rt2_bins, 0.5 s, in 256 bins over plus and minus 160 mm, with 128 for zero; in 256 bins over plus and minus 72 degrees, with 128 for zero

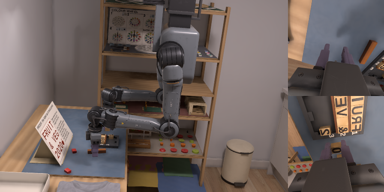R 351 -92 76, 0 -1 -100, 99 11 0, 27. L 376 233 87, 0 0 -100, 27 -96 0, 34. Base. Camera 158 1669 920, -1 -94 -33, -100 -2 8

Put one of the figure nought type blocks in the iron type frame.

0 107 172 128 128 128 124 204 128 128 128 128 128 128 163 128 128 128
